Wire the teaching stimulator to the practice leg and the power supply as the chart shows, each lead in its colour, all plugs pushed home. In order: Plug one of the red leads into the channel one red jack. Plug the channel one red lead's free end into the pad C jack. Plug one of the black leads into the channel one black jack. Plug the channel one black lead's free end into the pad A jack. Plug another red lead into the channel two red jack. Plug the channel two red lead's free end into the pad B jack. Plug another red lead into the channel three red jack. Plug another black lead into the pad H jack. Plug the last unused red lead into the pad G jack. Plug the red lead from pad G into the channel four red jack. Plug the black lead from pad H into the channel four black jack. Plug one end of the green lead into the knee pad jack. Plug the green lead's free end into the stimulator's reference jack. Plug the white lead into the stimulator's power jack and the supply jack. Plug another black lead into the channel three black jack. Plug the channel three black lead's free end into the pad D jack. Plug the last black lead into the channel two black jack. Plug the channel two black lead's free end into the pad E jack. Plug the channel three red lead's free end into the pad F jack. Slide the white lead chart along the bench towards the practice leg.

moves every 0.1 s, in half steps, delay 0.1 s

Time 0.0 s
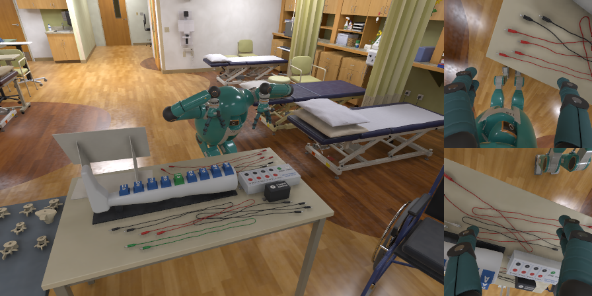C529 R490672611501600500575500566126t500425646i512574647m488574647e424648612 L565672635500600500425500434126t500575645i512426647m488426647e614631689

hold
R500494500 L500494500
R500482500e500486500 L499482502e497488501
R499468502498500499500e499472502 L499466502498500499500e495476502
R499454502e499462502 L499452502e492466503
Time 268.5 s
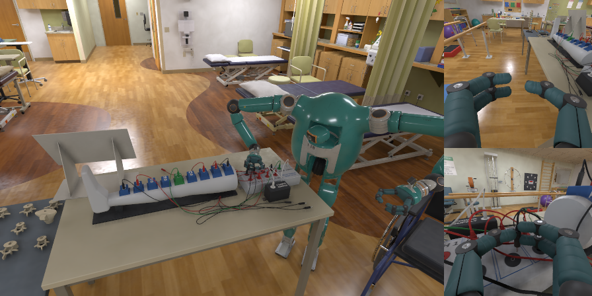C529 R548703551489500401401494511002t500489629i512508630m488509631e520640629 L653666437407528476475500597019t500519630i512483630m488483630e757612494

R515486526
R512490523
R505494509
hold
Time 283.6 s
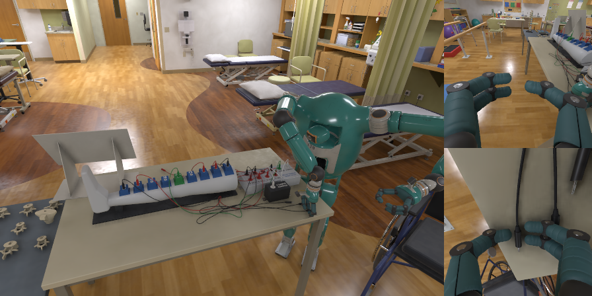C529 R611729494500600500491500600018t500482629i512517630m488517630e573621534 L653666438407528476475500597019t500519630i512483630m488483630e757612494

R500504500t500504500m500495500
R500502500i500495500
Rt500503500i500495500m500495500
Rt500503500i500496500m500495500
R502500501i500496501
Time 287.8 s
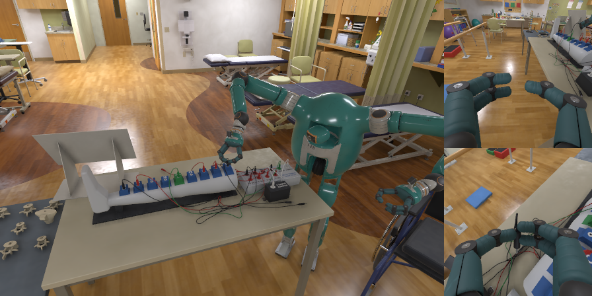C529 R502661499473561425407505537002t500489629i512507630m488508630e524597613 L653666438407528476475500597019t500519630i512483630m488483630e757612494

R407506529473456527500
R403506532469458526500e491534500
R404504535464464522500e479570504
R407516547458476510500e477588499
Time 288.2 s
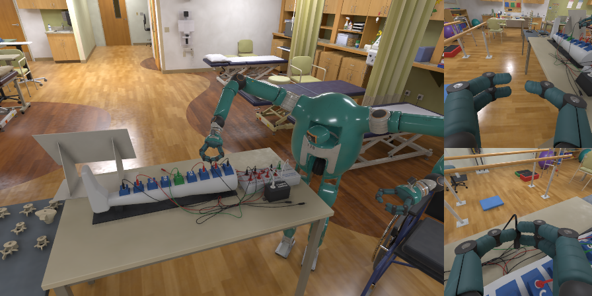C529 R484662504488542410401491509002t500489629i512507630m488508630e523600614 L653666437407528476475500597019t500519630i512483630m488483630e757612494

R416514546451488503500
R432530540450498495500
R449550532454502491500
R471560522471504492500
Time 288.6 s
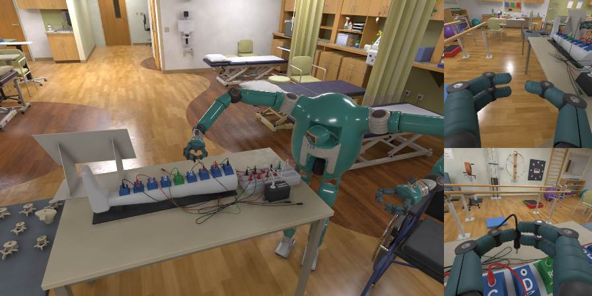C529 R467666514498511401401488500002t500489629i512507630m488508630e518620611 L653666438407528476475500597019t500519630i512483630m488483630e757612494

R487556510485504494500
R497530501
R501514498
hold
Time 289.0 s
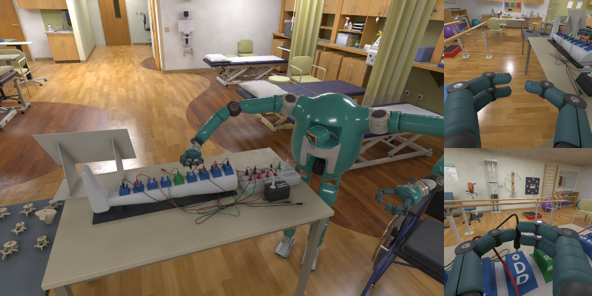C529 R463677517497498400400493503002t500489629i512507630m488509630e518636606 L653666438407528476475500597019t500519630i512483630m488483630e757612494

R501502498500500500500
hold
R501500498
R502502496499500502500
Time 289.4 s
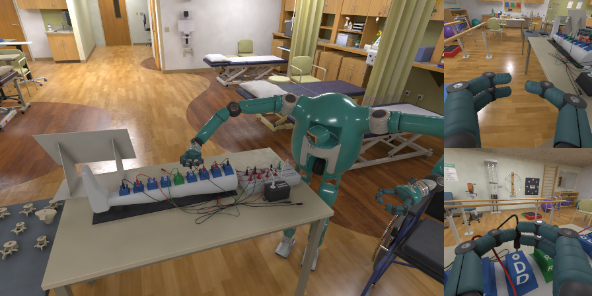C529 R463677517497498400400493503002t500489629i512507630m488509630e518636605 L653666438407528476475500597019t500519630i512483630m488483630e757612494

R502506496
R502510496499500502500
R502510496
R500510496
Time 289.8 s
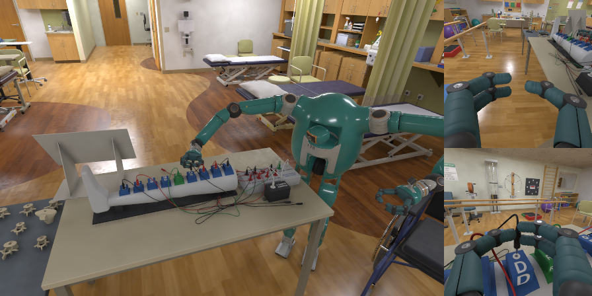C529 R463679516497497400400492503002t500489629i512507630m488509630e518637605 L653666438407528476475500597019t500519630i512483630m488483630e757612494

R500510496499500502500
R502510496
R499508497
R499508497
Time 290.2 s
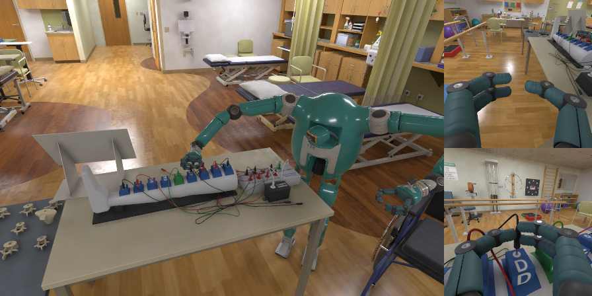C529 R463681515497496400400491503002t500489629i512507630m488509630e519640603 L653666438407528476475500597019t500519630i512483630m488483630e757612494

R500508496
R501508498
R500508500
R499506502
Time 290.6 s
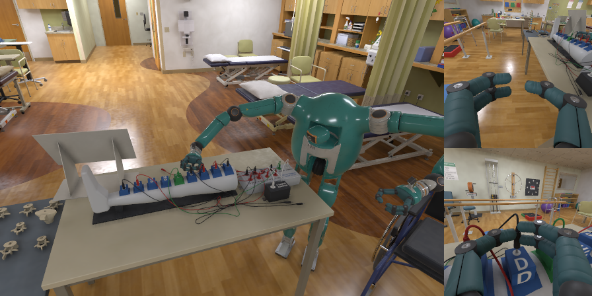C529 R463682515497496400400491503002t500489629i512507630m488509630e519642602 L653666438407528476475500597019t500519630i512483630m488483630e757612494

hold
hold
R499506502
R499512502
R499518502
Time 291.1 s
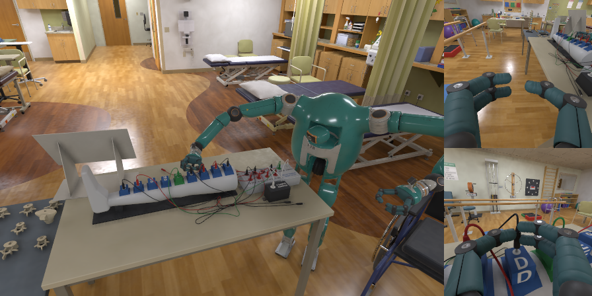C529 R463682515497496400400491503002t500489629i512507630m488509630e519642602 L653666438407528476475500597019t500519630i512483630m488483630e757612494

R501522503
R500526504
R499530502
R499528502
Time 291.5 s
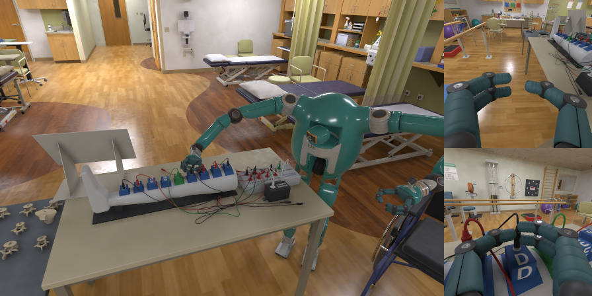C529 R463684515497496400400491503002t500489629i512507630m488509630e520645601 L654666438407528476475500597019t500519630i512483630m488483630e757612494

hold
Rt500518487m500484490
R499526502
hold
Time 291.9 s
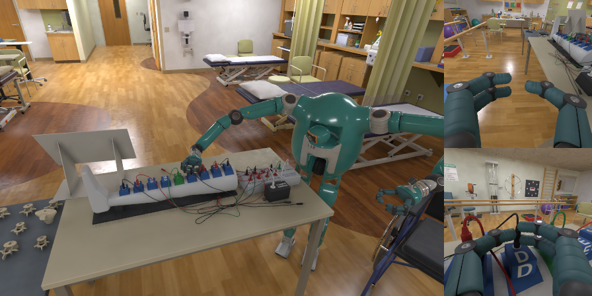C529 R463685515497495400401491503002t500489629i512507630m488508630e521647600 L654666438407528476475500597019t500519630i512483630m488483630e757613494

R496506498500500500500m500485491
R498512499503500499500t500512492i500492494m500491494
R499516502t500501497i500503498m500501498
R501514503t500494500i500509500m500508500
R502508505503500499500t500493500i500510500m500509500
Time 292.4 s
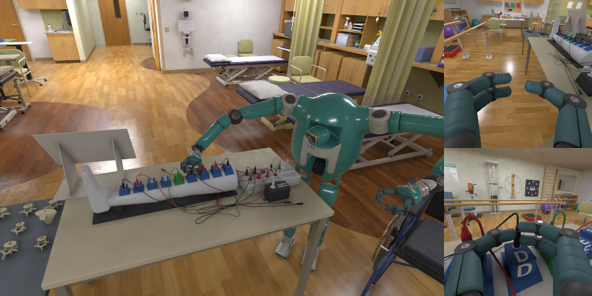C529 R463686515497496400400491503005t500488629i512509630m488510630e520646600 L654666438407528476475500597019t500519630i512483630m488483630e757613494

R503484519505500498500t500492502i500508501m500508501
R504462530510502493500t500494502i500503501m500504501
R505430528517506486500t500497501m500501501
R510416517527510477500t500501500
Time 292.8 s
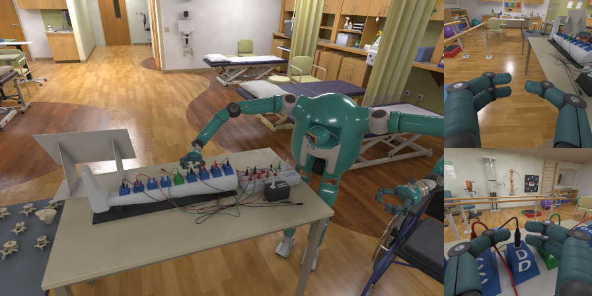C529 R463678520494504400400497506021t500480630i512518631m488518631e518631610 L653666438407528476475500597019t500519630i512483630m488483630e757612494

R521416503532512472500m500499500
R533424488534510471500
R549430478529510473500
R570434470522512479500
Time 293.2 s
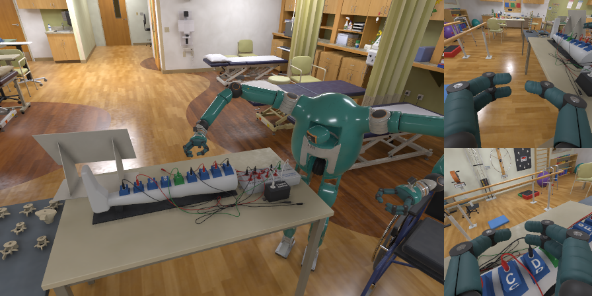C529 R470661518488528405402515516019t500481630i512517631m488517631e521609623 L653666438407528476475500597019t500519630i512483630m488483630e757612494

R591444461518512484500
R604452458511510490500
R612462457508510492500
R619472458510510493500
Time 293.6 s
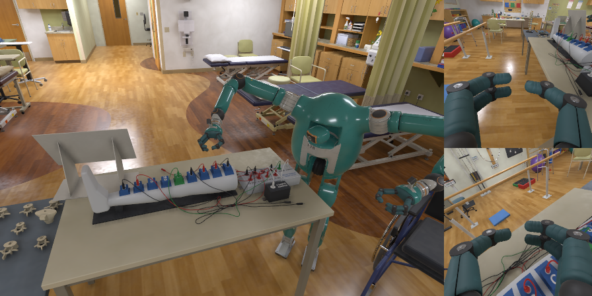C529 R492650510483538409406521527019t500481630i512517631m488517631e525600629 L653666438407528476475500597019t500519630i512483630m488483630e757612494

R622486461512512492500e497496488
R624502467517516490500
R622518475523518488500
R623524479525520489500
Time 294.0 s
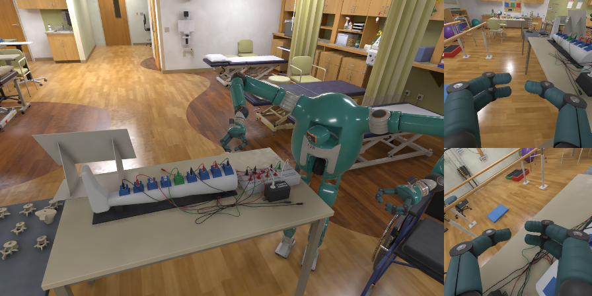C529 R516649504477548415411523538019t500482630i512517631m488517631e524599626 L653666438407528476475500597019t500519630i512483630m488483630e757612494

R618536484527522488500
R612546488530524487500e513464386
R609552491532524486500e525464373
R607554494532524486500e538470368
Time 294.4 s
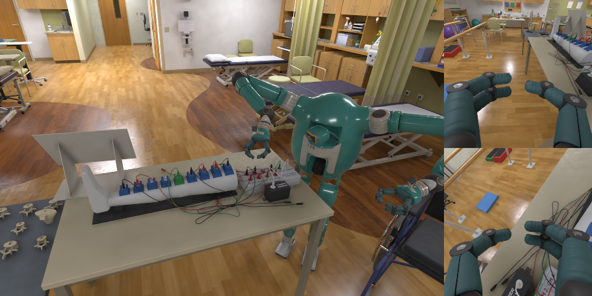C529 R541657501469566432421522557019t500482630i512517631m488517631e525593606 L653666438407528476475500597019t500519630i512483630m488483630e757612494

R605560495534526487500
R602558497532526486500
R599562498531528483500
R598564499530528481500e561516391
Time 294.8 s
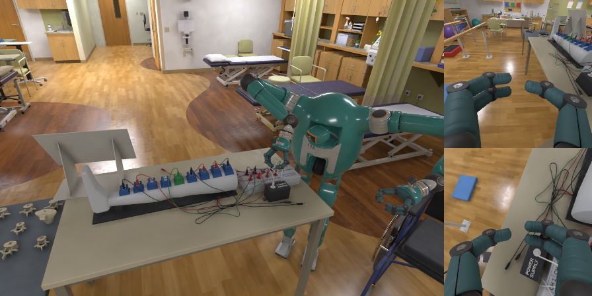C529 R564670501466583456436513576019t500482630i512517631m488517631e535589578 L653666437407528476475500597019t500519630i512483630m488483630e757612494

R598564501529528480500e562524403
R595566502527530479500
R592566503523534477500
R588572508520536474500
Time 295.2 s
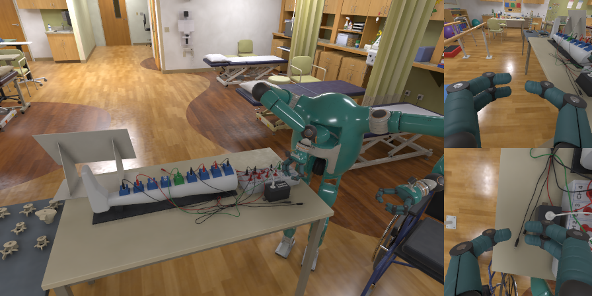C529 R585685502472594483457504590019t500482630i512517631m488517631e548595556 L653666437407528476475500597019t500519630i512483630m488483630e757612494

R581574509514538473500
R573576512510542472500
R563582515508542473500
R549588513504536476500
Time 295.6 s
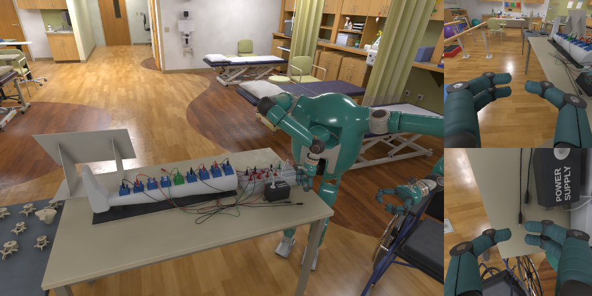C529 R603702505489599499487500599019t500482630i512517631m488517631e555609545 L653666437407528476475500597019t500519630i512483630m488483630e757612494

R531586509502526481500e500562491
R512572507500516489500
R500550504
R498524504501502498500
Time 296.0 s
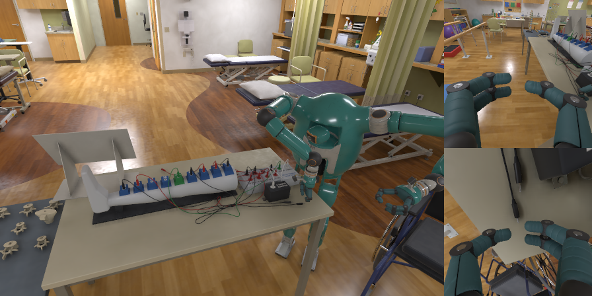C529 R609719507500600502504498600019t500482630i512517631m488517631e555622543 L653666437407528476475500597019t500519630i512483630m488483630e757612494

hold
hold
R486516496497498501500
R472534494
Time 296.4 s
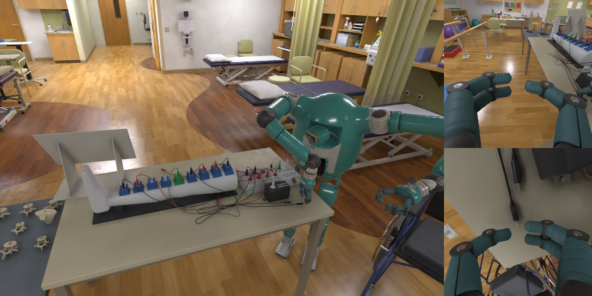C529 R609721507501600502504498600019t500482630i512517631m488517631e555624543 L653666438407528476475500597019t500519630i512483630m488483630e757612494

R465540496497498501500
R469534495
R481524498
R492516499
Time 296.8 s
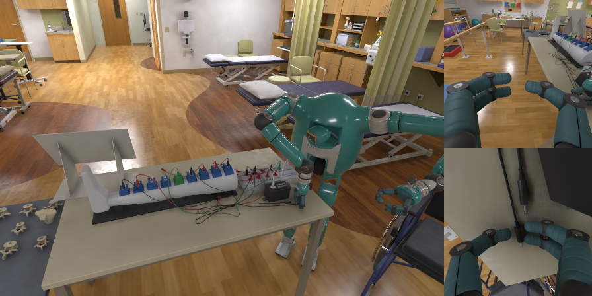C529 R602729506500600500503500600019t500482630i512517631m488517631e552630545 L653666438407528476475500597019t500519630i512483630m488483630e757612494

R498508499
R500506500500498500500
hold
R500506500500500500500
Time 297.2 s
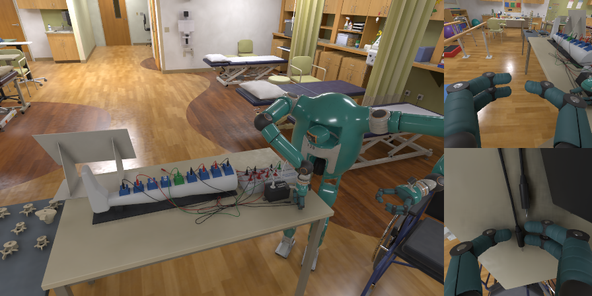C529 R602729506500600500502500600018t500482629i512517630m488517630e552630545 L653666438407528476475500597019t500519630i512483630m488483630e757612494

Rm500501500
Rt500503500i500496500m500496500
R500504500t500504500
R499502502i500496500m500495500
Rt500503501i500496501m500496501
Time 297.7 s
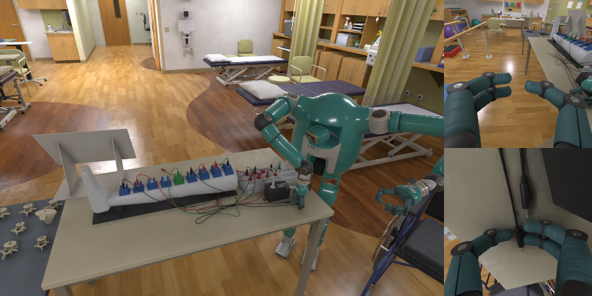C529 R602730506500600500502500600013t500484629i512515630m488514630e552630545 L653666438407528476475500597019t500519630i512483630m488483630e757613494

Rt500503501i500496501m500496501
R502500501t500498500i500496500m500500501
Ri500495500m500501500
Ri500495500
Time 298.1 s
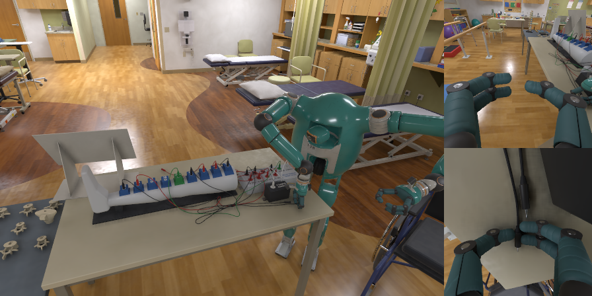C529 R601729506500600500502500600007t500487630i512510631m488511631e552630545 L653666438407528476475500597019t500519630i512483630m488483630e757612494

Ri500495500
R500502500t500505499i500499499m500497499
Rt500512494i500495495m500491495
Rt500517489i500490492m500486492
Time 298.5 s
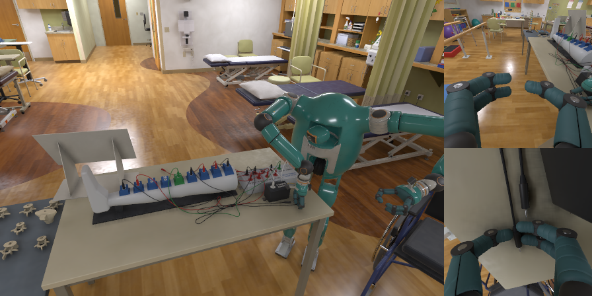C529 R602729506500600500502500600006t500486629i512506630m488511630e552630545 L653666438407528476475500597019t500519630i512483630m488483630e757612494

Rt500517488i500487491m500485491
Rt500516490i500487492
hold
R500502500
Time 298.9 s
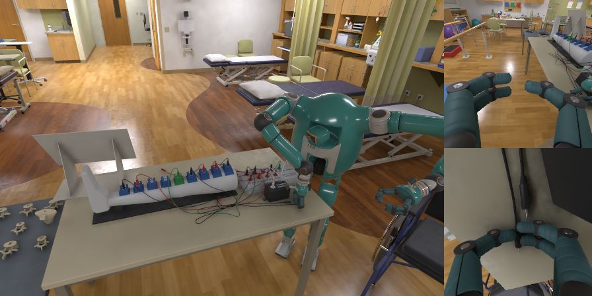C529 R601730506500600500502500600002t500489628i512506629m488510630e552630545 L653666438407528476475500597019t500519630i512483630m488483630e757612494

Rt500516489i500486492m500485492
hold
hold
hold
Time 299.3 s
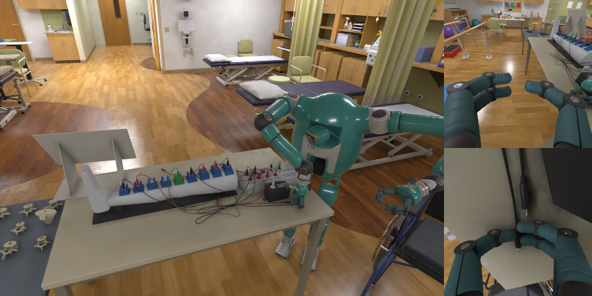C529 R601730506500600500502500600002t500489628i512506629m488509630e552630545 L653666438407528476475500597019t500519630i512483630m488483630e757612494

R500478496499498502500
R500452491500496504500
R495426482500490511500
R487410479499480517500
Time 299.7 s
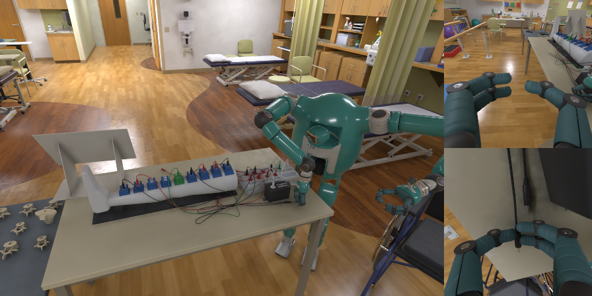C529 R601723504498600500500500600002t500489628i512506629m488509630e552626544 L653666437407528476475500597019t500519630i512483630m488483630e757612494

R480402476498472525500
R474404474497466531500
R469412476496460533500
R466418478496456535500e527428503
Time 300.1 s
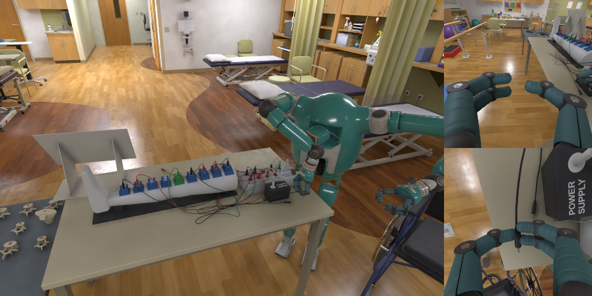C529 R596701499478597494477501597002t500489628i512506630m488509630e556611544 L653666438407528476475500597019t500519630i512483630m488483630e757612494

R459426484492454534500
R452434490490452528500
R447444496488448523500
R443450501485446520500
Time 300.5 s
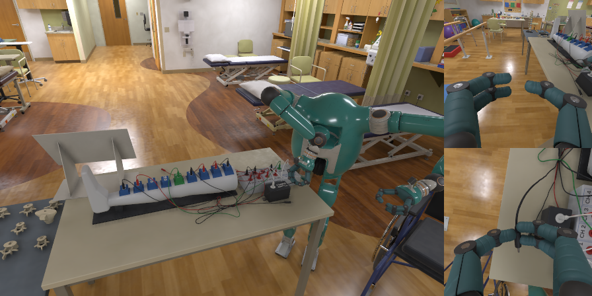C529 R585684495461588474440497580002t500489628i512506630m488509630e556594550 L653666437407528476475500597019t500519630i512483630m488483630e757612494

R443458506484446517500
R441462509485444515500e436470581
R440468513484442511500e429480598
R439472515483442508500e423496612
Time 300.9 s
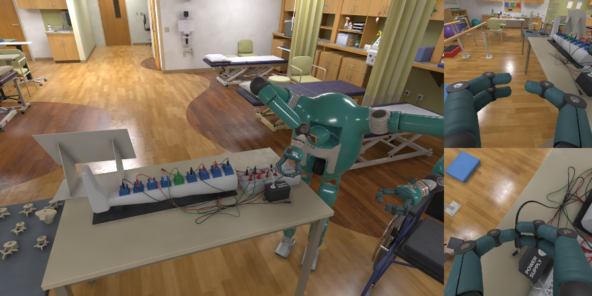C529 R574676496467581451415497553002t500489628i512506630m488509630e546589562 L653666437407528476475500597019t500519630i512483630m488483630e757612494

R439476519482442505500e426508625
R442478523481444503500
R446478529478444501500
R449482537474444500500
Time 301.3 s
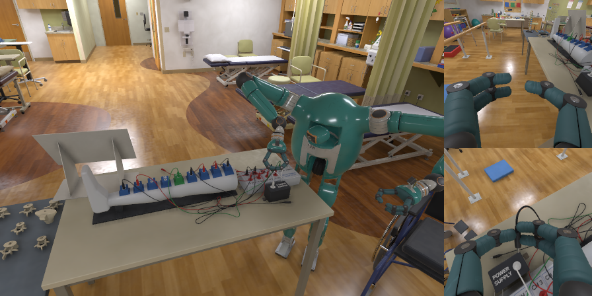C529 R560670501493570429400498507002t500489628i512506630m488509630e527592596 L653666437407528476475500597019t500519630i512483630m488483630e757612494

R457486544469446497500
R465490550465450491500
R477496553466458487500
R486498553469464486500
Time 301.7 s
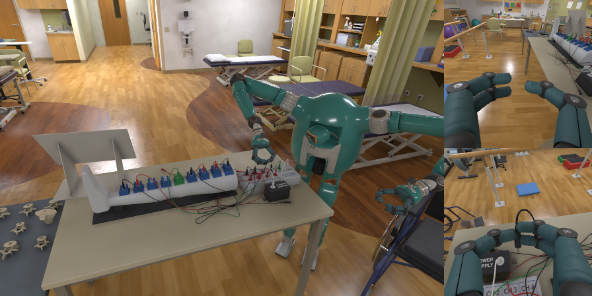C529 R553668510522554418403500474002t500489628i512506630m488509630e523599618 L653666438407528476475500597019t500519630i512483630m488483630e757612494

R493502556468468484500
R500506561466470478500
R503508567465472476500
R508514576461474474500
